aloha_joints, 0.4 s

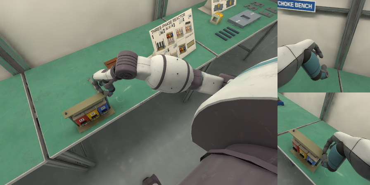R joints 33 47 -37 129 36 -72 42, 536 -117 929, -5 19 -98, 96 29 1, 0, tips 23 44 133, 29 72 137, 9 56 78. L joints 100 83 -98 103 36 -14 99, 758 479 1145, 52 -52 -67, -84 -43 -32, 18, tips 24 -31 134, 25 -86 135, 8 -54 93. Torso joints 535. Base. Camera 128 -42 1500, 45 -32 -83, -58 -82 0
[1.738, 1.445, -1.704, 1.804, 0.628, -0.242, 1.731, 0.15, 0.024, -0.031, 0.134, 0.025, -0.086, 0.135, 0.008, -0.054, 0.093, 0.583, 0.813, -0.641, 2.257, 0.633, -1.249, 0.730, 0.00, 0.023, 0.044, 0.133, 0.029, 0.072, 0.137, 0.009, 0.056, 0.078, 0.535, 0.000, 0.000, 0.000]

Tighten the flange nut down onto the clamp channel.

[1.738, 1.445, -1.704, 1.804, 0.626, -0.243, 1.732, 0.16, 0.024, -0.031, 0.134, 0.025, -0.086, 0.135, 0.008, -0.054, 0.093, 0.583, 0.811, -0.641, 2.255, 0.630, -1.252, 0.733, 0.04, 0.023, 0.039, 0.133, 0.029, 0.076, 0.137, 0.009, 0.056, 0.078, 0.536, 0.000, 0.000, 0.001]
